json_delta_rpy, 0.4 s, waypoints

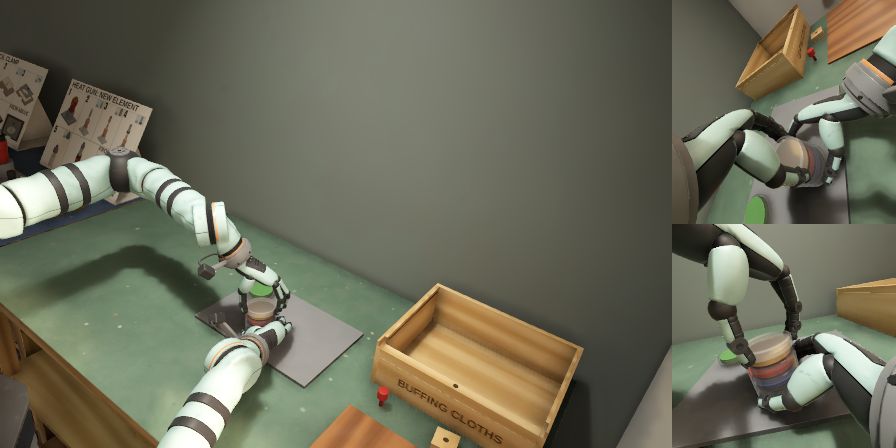R 616 162 26, -11 84 -54, 97 20 12, 55, tips 15 6 105, 18 75 105, 4 74 105. L 615 159 78, 0 0 -100, -98 18 0, 50, tips 16 -8 104, 17 -69 105, 5 -73 105. Base. Camera 481 -625 693, 29 84 -46, 96 -27 10

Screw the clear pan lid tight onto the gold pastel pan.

{"right": {"position": {"x": 0.0, "y": -0.9, "z": -1.8}, "rotation": {"roll": 0.3, "pitch": 0.3, "yaw": 0.9}, "grip": 0.74, "thumb": {"thumb_x": -0.2, "thumb_y": -2.0, "thumb_z": -0.1}, "index": {"index_x": 0.1, "index_y": 2.3, "index_z": -0.1}, "middle": {"middle_x": 0.1, "middle_y": 2.9, "middle_z": 0.2}}, "left": {"position": {"x": 1.2, "y": 2.6, "z": -0.9}, "rotation": {"roll": 0.2, "pitch": 0.1, "yaw": -0.5}, "grip": 0.68, "thumb": {"thumb_x": -0.2, "thumb_y": 2.5, "thumb_z": 0.0}, "index": {"index_x": 0.1, "index_y": -2.2, "index_z": 0.3}, "middle": {"middle_x": -0.1, "middle_y": -2.8, "middle_z": 0.3}}, "base": {"forward": 0.1, "left": 0.0, "turn_left": 0.0}}
